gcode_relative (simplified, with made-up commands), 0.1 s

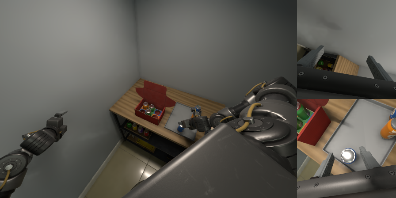R 339 -484 136, 55 -15 -82, -27 -96 0, 66. L 647 214 291, 82 -14 -55, 43 -46 77, 110. Base. Head -31 46. Camera 119 -42 815, 60 -36 -72, -51 -86 0

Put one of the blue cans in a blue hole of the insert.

T1 G91 G1 X0.2 Y0.6 Z-8.2
